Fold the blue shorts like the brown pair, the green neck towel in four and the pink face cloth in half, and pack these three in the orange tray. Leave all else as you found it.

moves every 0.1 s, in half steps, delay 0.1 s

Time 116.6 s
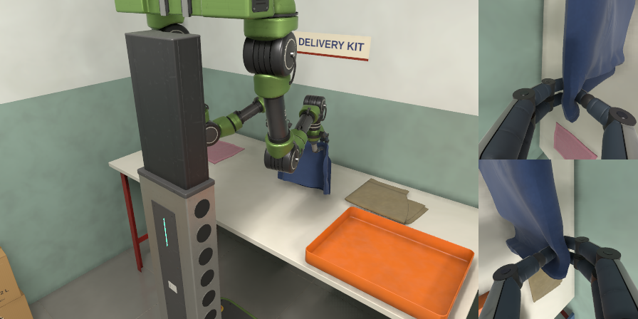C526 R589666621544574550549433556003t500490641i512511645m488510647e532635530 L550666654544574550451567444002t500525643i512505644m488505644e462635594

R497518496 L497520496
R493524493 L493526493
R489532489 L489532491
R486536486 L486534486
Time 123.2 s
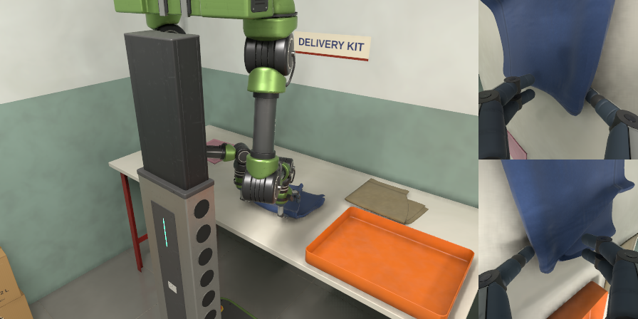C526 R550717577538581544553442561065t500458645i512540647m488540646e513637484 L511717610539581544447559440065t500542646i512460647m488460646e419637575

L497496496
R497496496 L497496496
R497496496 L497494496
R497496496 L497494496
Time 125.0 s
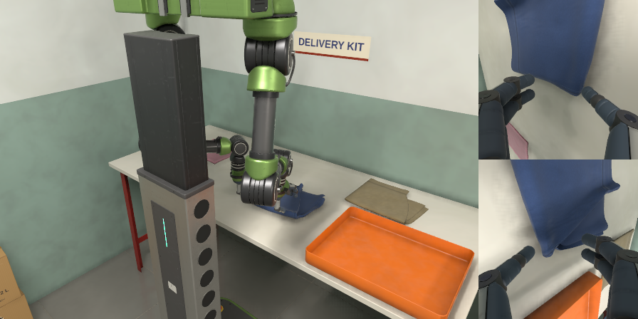C526 R546706573538582542557444559064t500458645i512540647m488540647e511635478 L507706606537582543449557436065t500542645i512460647m488460646e413636574

R506448497495536526500 L492448513474468501500
R509450495495538526500 L490452517473468503500
R511454493495538526500 L487456523473468503500
R513458494497536526500 L485460526475466503500
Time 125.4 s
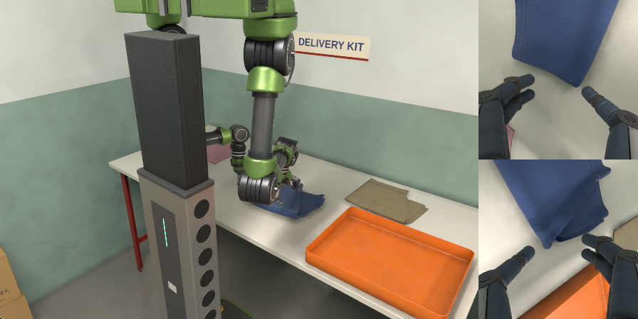C526 R547697572533589533575454547064t500458645i512540647m488540647e510636482 L506697608530588537461546420065t500542645i512460647m488460646e415636572

R515464492497536526500 L482464530475466503500
R515470490497536526500 L480470532475468503500
R515476490495534524500 L482476534476470501500
R515482490495530522500 L484484532480474501500
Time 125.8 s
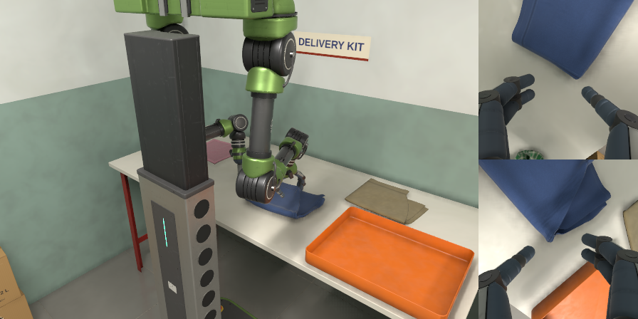C526 R549691571525594525590468530064t500458645i512540647m488540647e509637487 L503691612522594528478532408065t500542645i512460647m488460646e420637570

R513490492496522516500 L487490527484480502500
R511494493498516512500 L489494521490484501500
R504496497499510506500
L496498503498496500500
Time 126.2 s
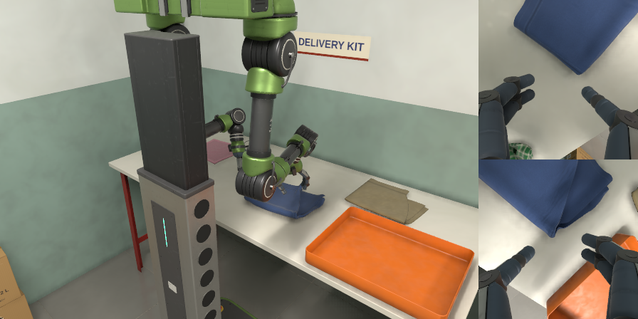C526 R551689569518596519596479517064t500458645i512540647m488540647e509638491 L500689617518596520490522403065t500542645i512460647m488460646e425638569

L498500500
hold
hold
hold
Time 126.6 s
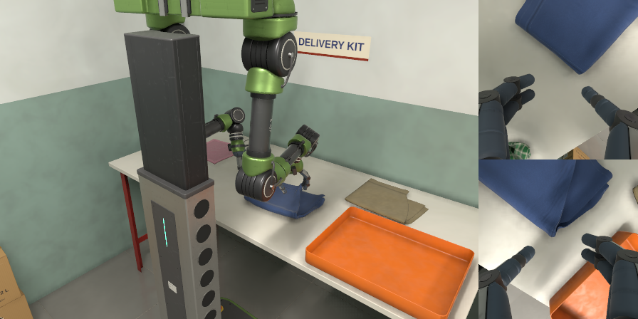C526 R551688569517597519597480515064t500458645i512540647m488540647e509638491 L500689618518597519492521403065t500542645i512460647m488460646e425638569

B500505500
B499513500
B499523500
R494498503 B499533500
B499542501
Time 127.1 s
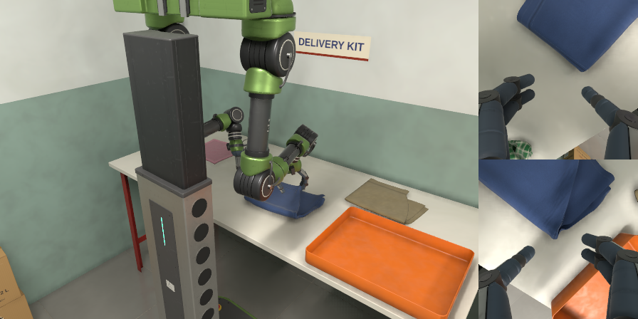C526 R549689571517597519597480515064t500458645i512540647m488540647e506638494 L498689620517596520492521403065t500542645i512460647m488460646e422638572

B498550501
R496498501500500500500 B497556501
B497561500
B497565500
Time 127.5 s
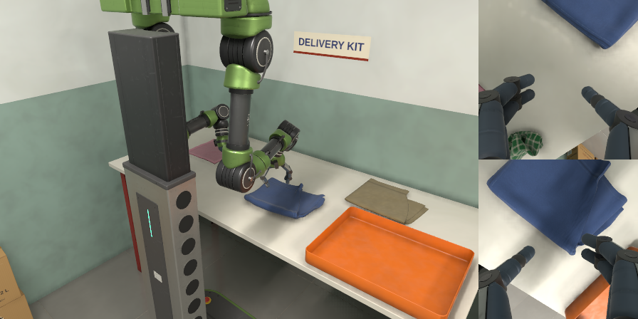C526 R533688585517597519597480515064t500458645i512540647m488540647e491638507 L482689634518597519492521403065t500542645i512460647m488460646e407638585

B497567501
B497569501
B497569501
B498568500
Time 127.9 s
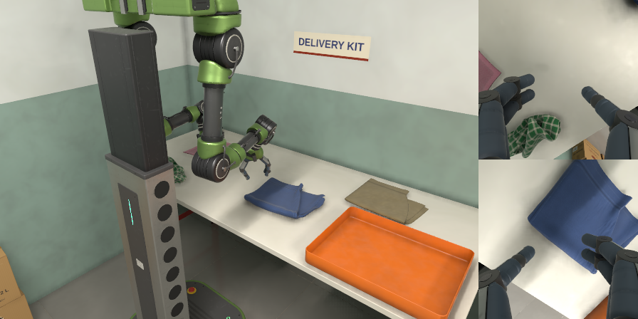C526 R512688603517597519597480515064t500458645i512540647m488540647e470638525 L461689651518596519492521403065t500542645i512460647m488460646e386638603

B498565501
R500500498 B498561501
B497555501
B498548500
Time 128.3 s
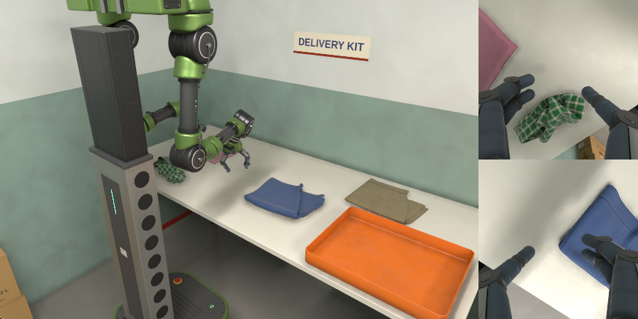C526 R491688621517597519597480515064t500458645i512540647m488540647e450638542 L439689669518596519492521403065t500542645i512460647m488460646e365638620

B498540500
B499532500
B499523501
B499513500
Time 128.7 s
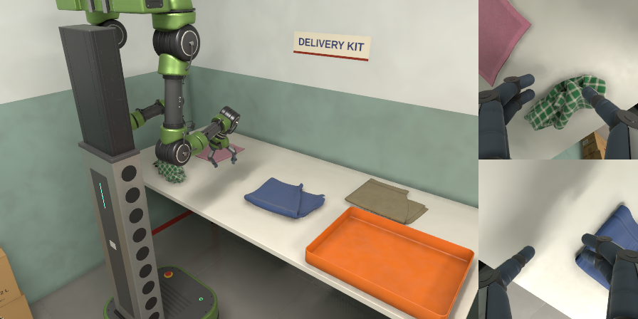C526 R478688632517597519597480515064t500458645i512540647m488540647e436638554 L426689680518596519492521403065t500542645i512460647m488460646e352638631

hold
hold
hold
hold
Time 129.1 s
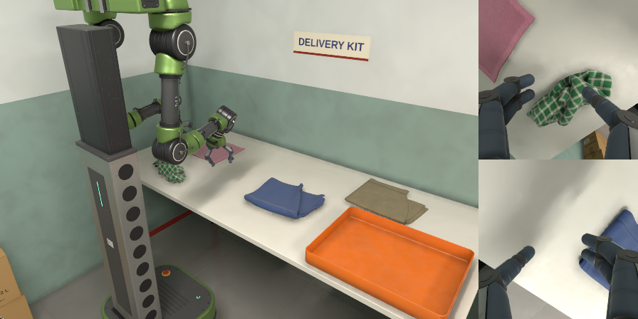C526 R475688634517597519597480515064t500458645i512540647m488540647e434638556 L424689682518596519492521403065t500542645i512460647m488460646e349638633

hold
hold
hold
hold
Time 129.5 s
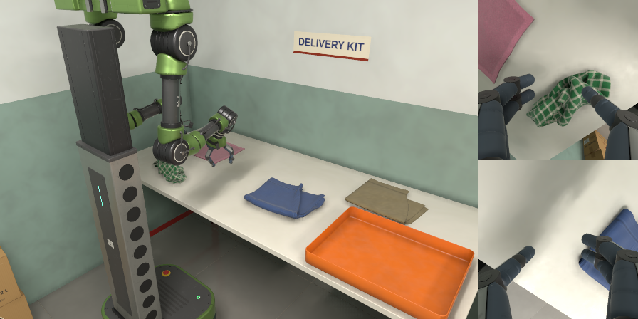C526 R476688634517597519597480515064t500458645i512540647m488540647e434638555 L424689682518596519492521403065t500542645i512460647m488460646e349638633

hold
hold
R502500498 L502498498
R506500499 L506500499 B498503500
